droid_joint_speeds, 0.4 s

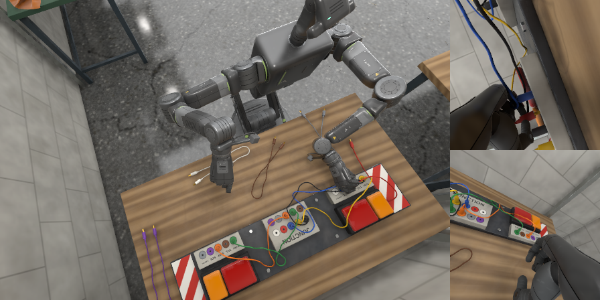R joints 131 87 -87 112 -102 95 -138, 422 -470 1042, 0 0 -100, 92 -38 0, 15, tips 17 26 107, 17 68 108, 6 43 74, -10 40 66, -22 39 59. L joints 107 1 -117 87 21 -88 41, 644 18 901, 62 73 -29, -78 62 -9, 0, tips 17 -36 106, 19 -57 108, 6 -45 62, -10 -43 56, -22 -42 51. Torso joints 186. Base. Camera 552 -508 1781, -30 9 -95, 40 91 -4

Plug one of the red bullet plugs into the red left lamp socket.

[0.00, 0.00, 0.00, 0.00, 0.00, 0.00, 0.00, 0.85, 0.000, 0.000, 0.000, 0.000, 0.000, 0.000, 0.000, 0.000, 0.000, 0.000, 0.000, 0.000, 0.000, 0.000, 0.000, 0.02, -0.04, -0.02, -0.04, 0.03, 0.02, 0.01, 1.00, 0.000, 0.000, 0.000, 0.000, 0.000, 0.000, 0.000, 0.000, 0.000, 0.000, 0.000, 0.000, 0.000, 0.000, 0.000, -0.001, 0.000, 0.000, 0.000]
